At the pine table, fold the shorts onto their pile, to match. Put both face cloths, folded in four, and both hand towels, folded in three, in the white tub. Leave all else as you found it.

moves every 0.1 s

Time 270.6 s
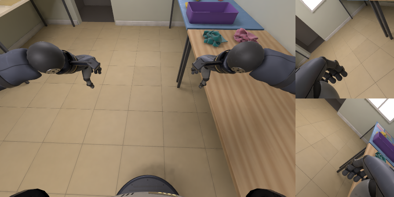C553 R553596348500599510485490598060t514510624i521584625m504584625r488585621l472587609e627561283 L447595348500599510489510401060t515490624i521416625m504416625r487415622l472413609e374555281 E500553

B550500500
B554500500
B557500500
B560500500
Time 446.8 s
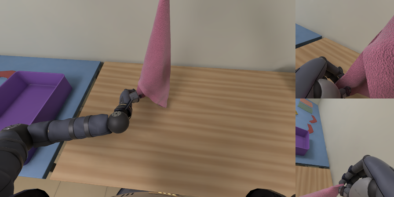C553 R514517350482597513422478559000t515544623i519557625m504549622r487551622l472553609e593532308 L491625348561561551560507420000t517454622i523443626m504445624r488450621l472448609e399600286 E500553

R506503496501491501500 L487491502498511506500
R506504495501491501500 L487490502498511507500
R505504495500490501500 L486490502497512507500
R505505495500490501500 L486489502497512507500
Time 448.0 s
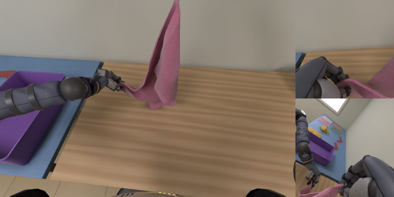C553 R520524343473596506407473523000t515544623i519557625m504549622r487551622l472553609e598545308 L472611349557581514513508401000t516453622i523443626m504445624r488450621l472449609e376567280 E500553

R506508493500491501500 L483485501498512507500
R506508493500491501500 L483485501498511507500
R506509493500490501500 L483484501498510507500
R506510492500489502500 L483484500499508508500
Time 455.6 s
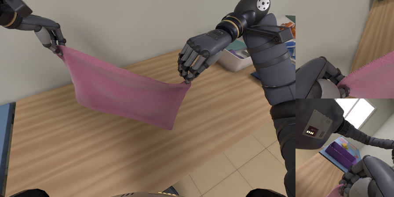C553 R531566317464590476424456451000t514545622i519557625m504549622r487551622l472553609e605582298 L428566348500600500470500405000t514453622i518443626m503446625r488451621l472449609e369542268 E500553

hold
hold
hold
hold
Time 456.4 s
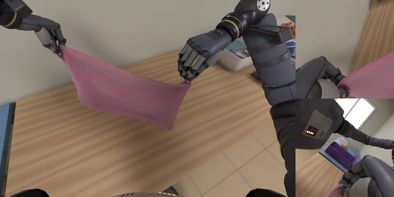C553 R531566317464590476425456451000t514545622i519557625m504549622r487551622l472553609e605582298 L428566348500600500470500405000t514453622i518443626m503446625r488451621l472449609e369542268 E500553

hold
hold
hold
hold
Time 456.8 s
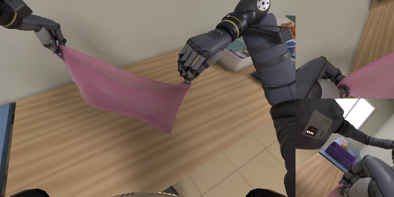C553 R531566317464590476425456451000t514545622i519557625m504549622r487551622l472553609e605582298 L428566348500600500470500405000t514453622i518443626m503446625r488451621l472449609e369542268 E500553

hold
hold
hold
hold
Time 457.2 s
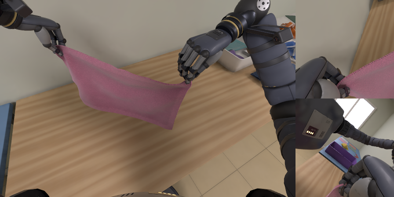C553 R531566317464590476425456451000t514545622i519557625m504549622r487551622l472553609e605582298 L428566348500600500470500405000t514453622i518443626m503446625r488451621l472449609e369542268 E500553

hold
hold
hold
hold
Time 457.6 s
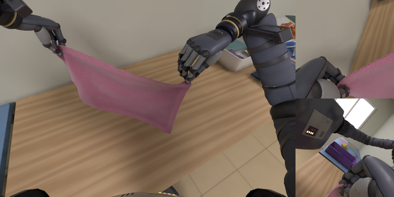C553 R531566317464590476425456451000t514545622i519557625m504549622r487551622l472553609e605582298 L428566348500600500470500405000t514453622i518443626m503446625r488451621l472449609e369542268 E500553

hold
hold
hold
hold
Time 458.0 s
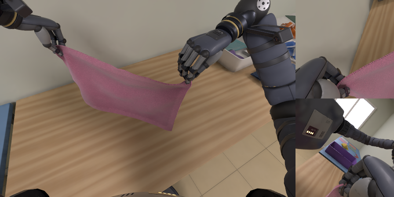C553 R531566317464590476425456451000t514545622i519557625m504549622r487551622l472553609e605582298 L428566348500600500470500405000t514453622i518443626m503446625r488451621l472449609e369542268 E500553

hold
hold
hold
hold
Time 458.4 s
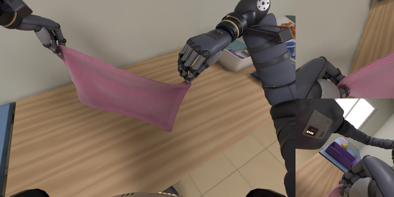C553 R531566317464590476425456451000t514545622i519557625m504549622r487551622l472553609e605582298 L428566348500600500470500405000t514453622i518443626m503446625r488451621l472449609e369542268 E500553

hold
hold
hold
hold
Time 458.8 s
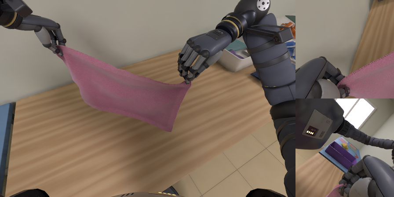C553 R531566317464590476425456451000t514545622i519557625m504549622r487551622l472553609e605582298 L428566348500600500470500405000t514453622i518443626m503446625r488451621l472449609e369542268 E500553

hold
hold
hold
hold
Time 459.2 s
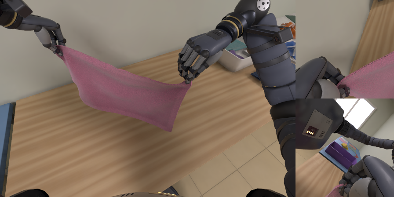C553 R531566317464590476425456451000t514545622i519557625m504549622r487551622l472553609e605582298 L428566348500600500470500405000t514453622i518443626m503446625r488451621l472449609e369542268 E500553

hold
hold
hold
hold
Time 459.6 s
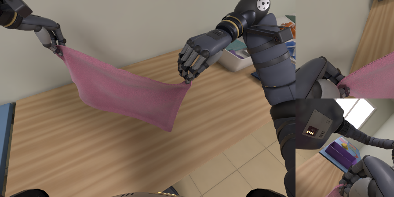C553 R531566317464590476425456451000t514545622i519557625m504549622r487551622l472553609e605582298 L428566348500600500470500405000t514453622i518443626m503446625r488451621l472449609e369542268 E500553

hold
hold
hold
hold
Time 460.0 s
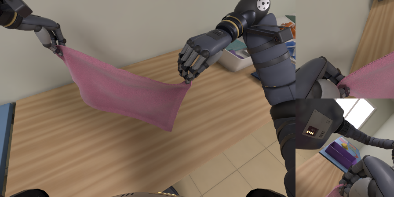C553 R531566317464590476425456451000t514545622i519557625m504549622r487551622l472553609e605582298 L428566348500600500470500405000t514453622i518443626m503446625r488451621l472449609e369542268 E500553

hold
hold
hold
hold
hold
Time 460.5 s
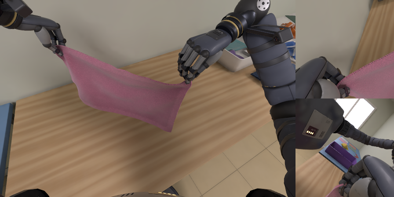C553 R531566317464590476425456451000t514545622i519557625m504549622r487551622l472553609e605582298 L428566348500600500470500405000t514453622i518443626m503446625r488451621l472449609e369542268 E500553

L500500500
R500505500e500505500 L500505500e500505500
R500513500e500513500 L500513500e500513500
R500519500e500519500 L500519500e500519500
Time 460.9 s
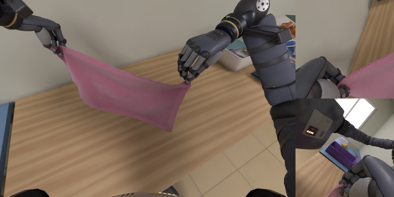C553 R531566317464590476425456451000t514545622i519557625m504549622r487551622l472553609e605583298 L428566348500600500470500405000t514453622i518443626m503446625r488451621l472449609e369543268 E500553

R500519500e500520500 L500519500e500520500
R500514500e500515501 L500514500e500515500
Le500507500
hold
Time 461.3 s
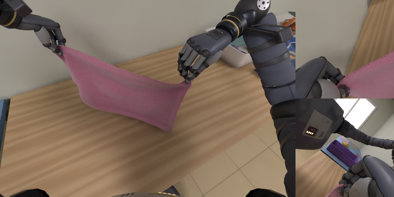C553 R531566317464590476424456451000t514545622i519557625m504549622r487551622l472553609e605582298 L428566348500600500470500405000t514453622i518443626m503446625r488451621l472449609e369542268 E500553

hold
hold
hold
R494500495 L494500495499500500500
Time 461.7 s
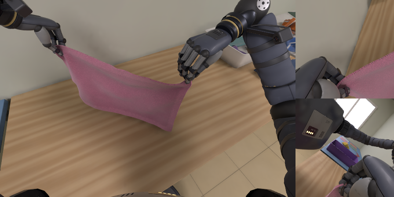C553 R531566317463590476424456451000t514545622i519557625m504549622r487551622l472553609e605582298 L428566348500600500470500405000t514453622i518443626m503446625r488451621l472449609e369542268 E500553

R488500489 L487500489498500501500
R482500483 L481500484497500501500
R479500480 L478501482496500501500
R479500480 L478502481495500502500
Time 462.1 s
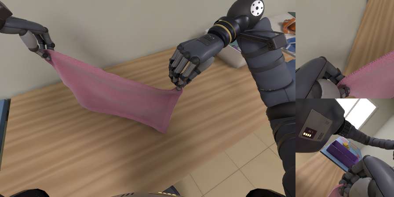C553 R523566310464590476424457451000t514545622i519557625m504549622r487551622l472553609e603584298 L419566341499600495471495405000t514453622i518443626m503446625r488451621l472449609e367544262 E500553

R482500481 L481502482495500502500
R486500482 L485502484495500501500
R489500483 L487503484495500501500
R492501483 L490505485496500502500
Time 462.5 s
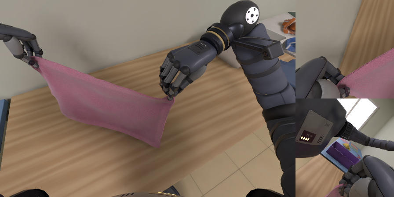C553 R517566302464590476424456451000t514545622i519557625m504549622r487551622l472553609e601585299 L412568334496599488471487405000t514453622i518443626m503445625r488451621l472449609e365546256 E500553

R495502484 L493508485496500502500
R498506485 L496515486495500501500
R500510486500500500500 L499520488495500501500
R503509492 L503518493496500501500
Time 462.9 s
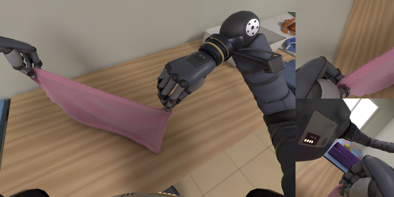C553 R516569296464590476424457451000t514545622i519558625m504549622r487551622l472553609e602588296 L411574328495598482471482406000t514453622i518443626m503445625r488451621l472449609e364548252 E500553

R508506499 L507511499497500501500
R517504504 L516506504
R524504507 L524504507498500501500
R529503508500499500500 L529503509498500501500
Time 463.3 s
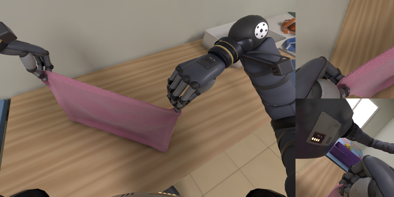C553 R524571298464590476425456451000t514545622i519558625m504549622r487551622l472553609e607589292 L419577330493597478472477407000t514453622i518443626m503445625r488451621l472449609e365547257 E500553

R531502509 L531503509498500501500e508491526
R529503508 L529503509
R525504508 L525503509498500500500
R520505511e510496492 L520504511497500500500
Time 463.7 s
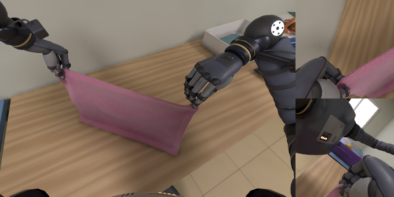C553 R535572301463590476425456450000t514545622i519558625m504549622r487551622l472553609e613588286 L430579333493597475472474407000t514453622i518443626m503445625r488451621l472449609e369544268 E500553

R516505516 L516504516498500501500
R513506521 L513504521498500501500
R511507523 L511504523498500501500
R508506519 L508504519498500500500
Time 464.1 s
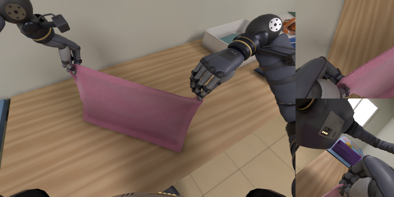C553 R540575309464590476425456451000t514545622i519558625m504549622r487551622l472553609e614587286 L436580341491596473472471408000t514453622i518443626m503445625r488451621l472449609e374542279 E500553

R505504513 L505502514
R502502506 L502501506
L500500501
hold
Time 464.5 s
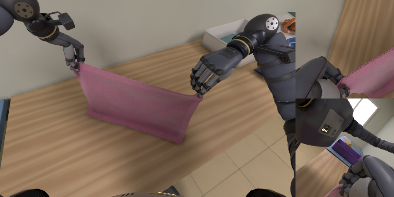C553 R542576313464590476425456450000t514545622i519558625m504549622r487551622l472553609e613587287 L437581345492596472472470409000t514453622i518443626m503445625r488451621l472449609e376542282 E500553

hold
hold
hold
hold
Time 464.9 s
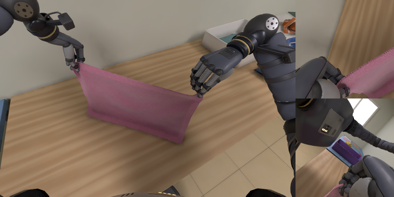C553 R542576313464590476425457450000t514545622i519558625m504549622r487551622l472553609e613587287 L437581345492596472472471408000t514453622i518443626m503445625r488451621l472449609e376542282 E500553

hold
hold
hold
hold
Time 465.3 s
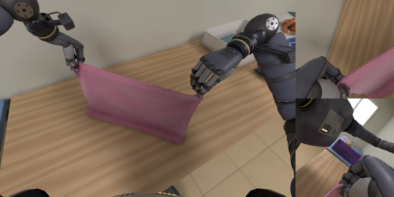C553 R542576313464590476425457450000t514545622i519558625m504549622r487551622l472553609e613587287 L437581345492596472472471408000t514453622i518443626m503445625r488451621l472449609e376542282 E500553

hold
R502502507500501500500 L502502507499501501500
R504506515 L504506515
R506511522500502501500 L505510522498500501500
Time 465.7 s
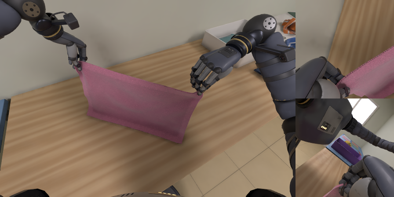C553 R543578317463590476424456451000t514545622i519558625m504549622r487551622l472553609e612587288 L438583349491595471472469409000t514453622i518443626m503445625r488451621l472449609e378542285 E500553

R507513527 L506513526498500501500e515498519
R507515528499502500500e495497506 L507515527498500501500
R506516526499502500500e500491505 L507515527498500501500
R507517525500503501500e500494504 L506517525498500500500
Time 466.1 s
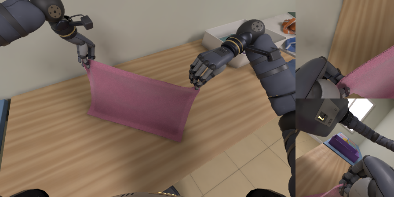C553 R546585328462589476423455454000t514545622i519558625m504549622r487551622l472553609e610586290 L441589360489594467472465410000t514453622i518443626m503445625r488451621l472449609e385542293 E500553

R507518525501503501500e496499505 L506517524498500500500
R506519523500504501500 L506518523498500501500
R506520522499504501500 L506520523498500501500
R507522522500505501500 L506522522
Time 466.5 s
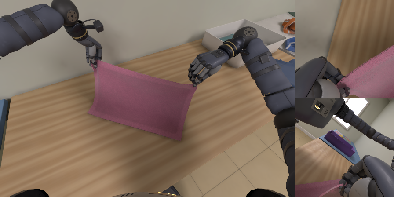C553 R548593339458588478422453459000t514545622i519558625m504549622r487551622l472553609e608587292 L443598370489593464473462412000t514453622i518443626m503445625r488451621l472449609e393545301 E500553

R506523522500505501500 L505522521499500501500
R506524521500505501500 L505523520499500501500
R506524520500505501500 L505523520499500500500
R506525519500505501500 L505524519498500500500
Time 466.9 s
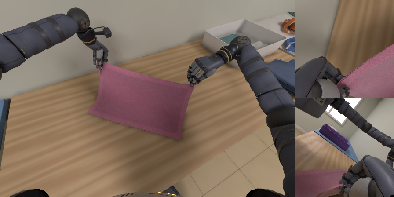C553 R551604348455587481420451465000t514545622i519558625m504549622r487551622l472553609e604589294 L445608379488592462473460412000t514453622i518443626m503445625r488451621l472449609e402550307 E500553

R506525518499505501500 L505523518
R505526517499505501500 L505523517499501501500
R505526516500505501500 L504523516
R505527515500506502500 L504523515
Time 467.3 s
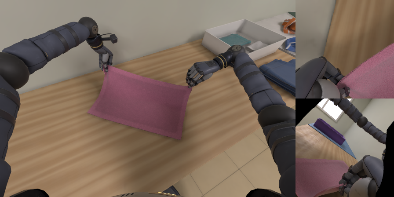C553 R553615356452586483419449472000t514545622i519558625m504549622r487551622l472553609e600590297 L447618386487591460473458413000t514453622i518443626m503445625r488451621l472449609e412556312 E500553

R506527515500506502500 L504523515500500500500
R505527514500506501500 L504524514
R505528514500506501500 L504524514499500501500
R505529513500506501500 L504524514
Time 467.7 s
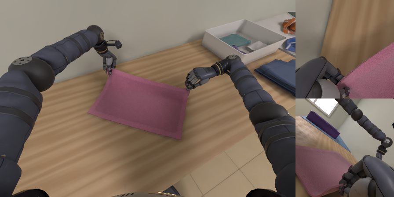C553 R555627362448584487418447480000t514545622i519558625m504549622r487551622l472553609e595591300 L449628393487590459473457414000t514453622i518443626m503445625r488451621l472449609e424562316 E500553

R505528513500506501500 L505523512
R504523509500505501500 L503517509500500500500
R502515506500503501500 L501511505
R501508503 L500504501e524502501
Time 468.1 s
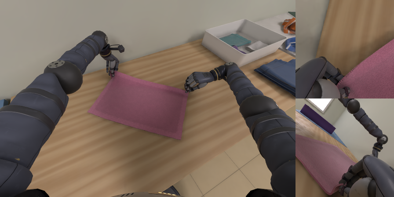C553 R556636365446583490418445485000t514545622i519558625m504549622r487551622l472553609e587588305 L450635396487590459473457414000t514453622i518443626m503445625r488451621l472449609e442566318 E500553

hold
hold
hold
hold
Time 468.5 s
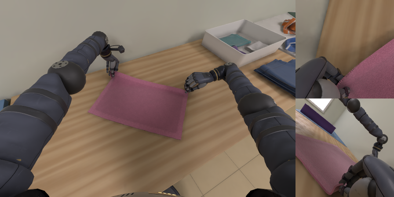C553 R557637366446584490418445485000t514545622i519558625m504549622r487551622l472553609e586587306 L450636396487590459473457414000t514453622i518443626m503445625r488451621l472449609e444567318 E500553

hold
hold
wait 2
R502499500500501500500t504524488 L499500501e491499500
R502499500500502499500t503518492i501486495m500502501r500502500l500501500e511506492 L499500501502499500500t504484492i502517493m502505497r500498500l500498500e479500499
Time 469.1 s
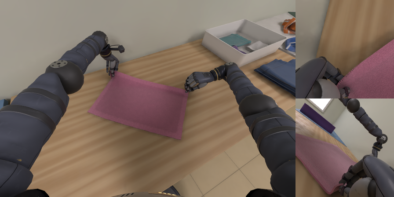C553 R557636366446584491418445485000t514545622i519558625m504549622r487551622l472553609e587588305 L450635396487590459473457414000t514453622i518443626m503445625r488451621l472449609e443566318 E500553

R503499499500502499500t502503498i501494498m500507502r500506500l500505500e511505492 L498499501503499499500t502499499i502507497m501500499r500493500l500495500e475499498
R503499499500503499500t501491501i501500499m500510503r500507500l500507500 L499498502504500498500t501510502i502500499m501497500r500493500l500490500
R504499500500503499500t500486502i500505500m500510503r500510500l500509500 L498499502503500499500t500517503i501495499m501492501r500489500l500489500
R504498500501503499500i500503500m500509503r500505500l500506500 L499499503504500499500i501498499m501494501r500494500l500494500
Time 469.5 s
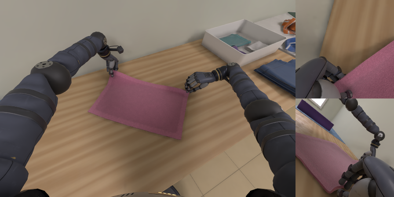C553 R558636366447585493416447489011t515535624i521561626m504559625r487560622l472561609e591590302 L450635397488592464473462412011t515465624i521440625m504440625r488441621l472438609e434566318 E500553

R504498500501503499500t500489501i500508500m500513502r500508500l500508500 L500499503504500498500t500513501i501492499m500491500r500491500l500493500
R504499499500503499500t500496500i500504499m500509501r500504500l500504500 L498499502504500498500t500504500i500497500m500497500r500496500l500496500
R503499500500503500500t500496500i500507499m500510500r500506500l500506500 Lt500504500i500495500m500495500r500494500l500494500
R502499500500503500500t500497500i500503500m500503500 L498499502502499499500i500496500m500497500r500495500l500495500
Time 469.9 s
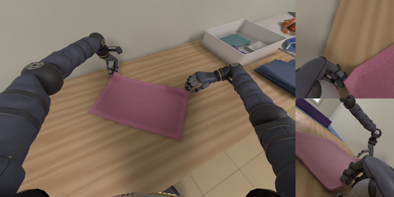C553 R560635366448585496415448493027t515528624i521568625m504571626r487567622l472568609e595592299 L449635398490594468472467410024t515473624i521434625m504434625r487434621l472432609e428566317 E500553

R506497500500504499500m500500499r500503500l500504500 L497498506504499499500i500497500m500497500
R510494498500506498500t500497500i500501501m500499500r500503500l500504500 L494496509506500499500t500503500i500497500m500497500r500497500l500497500
R512488497500508497500i500501500 L493493510509501497500
R511484495500510496500t500496500i500503500m500502500r500504500l500503500 L493489510511500496500t500504500i500496500m500496500r500497500l500497500
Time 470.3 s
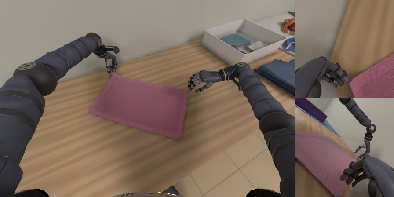C553 R564632365451587501413451501031t515524624i521570625m504570626r487570622l472573609e601594293 L447633403493597478472477407031t515476624i521431625m504430625r487430621l472428609e424566315 E500553

R507480495500512496500 L494484506509500497500l500497500
R502478494500512495500t500496500i500503500m500503500r500503500l500503500 L497480501506500498500t500504500i500496500m500496500r500496500l500496500
R500475494499511495500i500503500m500503500r500503500l500503500 L498475499505500499500
R499473495499511495500t500497500i500503500m500503500r500503500l500503500 L498473499504500499500t500504500i500497500m500497500r500496500l500496500e483484495
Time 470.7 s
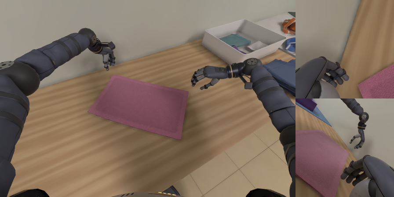C553 R566622363459591508411458517039t514520624i521574625m504574626r487574622l472576609e612594282 L445623404496599488471487405039t515480624i521426625m504426625r487426621l472424610e414563313 E500553

R499476496499511495500t501497500i500503500m500503500r500503500l500503500 L499476498503499499500
R498481496498511496500t501496500i500503500m500503500r500503500l500503500e517489487 L500480497503497499500t500504500i500497500m500497500r500497500l500497500
R497484497498511497500 L502483496502496499500
R496484498497511497500t500497500i500503500m500503500r500503500l500503500 L502484494501495500500t500503500i500497500m500497500r500497500l500497500
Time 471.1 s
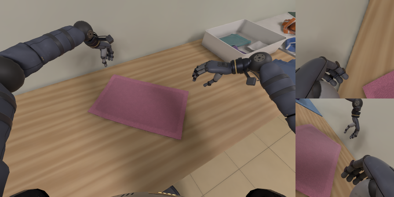C553 R565614362466593512413464533046t515517624i521577625m504577626r487577622l472579609e619590276 L446615403498600491475491403046t515484624i521423625m504423625r487422621l472420610e409557311 E500553

R494485497497511497500i500502500 L504485491501494500500
R493485497497511497500t500497500i500503500m500503500r500503500l501503500 L505485489502494500500t500503500i500497500m500497500r500497500l501497500
R492486497497511496500 L507485486502494500500
R491486497497511496500t500497500i500502500m500502500r500503500l500502500 L508486483501494500500t500503500i500497500m500498500r500498500l500498500
